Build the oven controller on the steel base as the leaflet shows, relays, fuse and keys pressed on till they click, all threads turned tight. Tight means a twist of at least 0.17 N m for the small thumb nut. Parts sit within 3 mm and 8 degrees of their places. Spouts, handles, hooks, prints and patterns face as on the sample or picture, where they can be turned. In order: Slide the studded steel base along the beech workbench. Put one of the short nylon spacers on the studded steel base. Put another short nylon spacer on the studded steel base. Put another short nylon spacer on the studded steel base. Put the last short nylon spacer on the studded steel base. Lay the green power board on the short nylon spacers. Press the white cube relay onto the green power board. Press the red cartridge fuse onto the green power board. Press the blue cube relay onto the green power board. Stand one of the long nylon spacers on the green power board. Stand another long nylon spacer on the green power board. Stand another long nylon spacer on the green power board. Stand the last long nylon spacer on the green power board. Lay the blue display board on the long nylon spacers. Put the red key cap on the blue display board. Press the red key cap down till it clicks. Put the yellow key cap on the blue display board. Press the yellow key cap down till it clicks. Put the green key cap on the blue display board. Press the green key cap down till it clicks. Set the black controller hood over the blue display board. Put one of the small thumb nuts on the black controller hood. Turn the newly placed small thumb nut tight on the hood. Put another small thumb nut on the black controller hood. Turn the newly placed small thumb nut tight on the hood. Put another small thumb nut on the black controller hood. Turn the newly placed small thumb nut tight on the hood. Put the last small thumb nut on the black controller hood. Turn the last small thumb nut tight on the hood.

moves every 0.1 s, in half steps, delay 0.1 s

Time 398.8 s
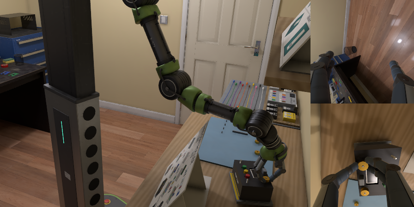C524 R610666464500600501402500521016t500483644i512515646m488517646e522596515 L346674707504574567489567427126t500575645i512426647m488426647e399606617

R498498501497528499500t500499500i500501500m500501500
R498498501498468501500t500497500i500502500m500502500
R498500501500422500500t500497499i500503499m500503499
R498498501500392500500t500498500
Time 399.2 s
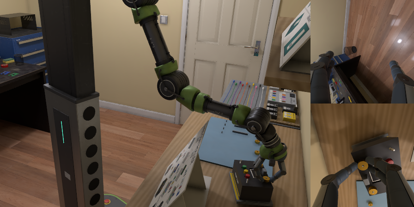C524 R610666465500600500401500517021t500480645i512517646m488519646e522596515 L345674707504574567489567427126t500575645i512426647m488426647e399606617

R500498500502380499500t500499500i500502500m500501500
R498498501502378499500i500502500
R500498500501378497500t500499501i500502501m500501501
R498498501499378498500t500498501i500503501
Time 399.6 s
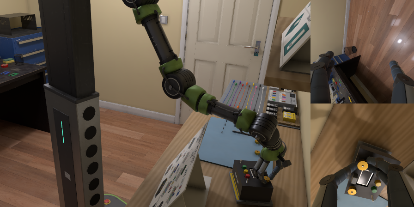C524 R610666465499600500415500448024t500479645i512519646m488521646e528590507 L345674707504574567489567427126t500575645i512426647m488426647e399606617

R499496503499384498500t500502501i500498501m500497500
R499496503502420499500t500505500i500496500m500495500
R499496503502460499500m500495500
Rt500501500i500499500m500499500
